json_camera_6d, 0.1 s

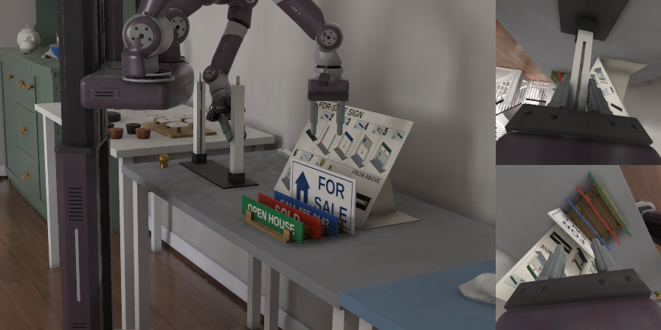R 191 -86 1902, -1 97 23, -100 -2 2, 51. L -35 -87 2344, 30 84 -45, 90 -9 43, 33. Base. Camera 602, 2 -97 -23
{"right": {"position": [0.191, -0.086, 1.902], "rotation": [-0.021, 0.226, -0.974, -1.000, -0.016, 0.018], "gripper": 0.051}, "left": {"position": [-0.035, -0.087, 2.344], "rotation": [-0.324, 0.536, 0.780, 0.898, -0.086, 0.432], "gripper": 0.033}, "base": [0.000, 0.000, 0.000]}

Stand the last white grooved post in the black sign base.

{"right": {"position": [0.191, -0.086, 1.903], "rotation": [-0.021, 0.227, -0.974, -1.000, -0.015, 0.018], "gripper": 0.052}, "left": {"position": [-0.035, -0.084, 2.345], "rotation": [-0.323, 0.536, 0.780, 0.898, -0.086, 0.432], "gripper": 0.024}, "base": [0.000, 0.000, 0.000]}
